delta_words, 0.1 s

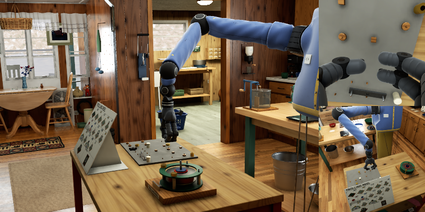R 30 477 1761, -2 100 1, 35 1 -94, 17, tips 0 -21 158, 15 19 160, -15 19 160. Base. Camera 1396, 0 17 99, 100 3 0

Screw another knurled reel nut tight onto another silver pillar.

R left 2 down 9 away 63 tipaway 1 ccw 13t500499501i500500500m500500500 B500500500
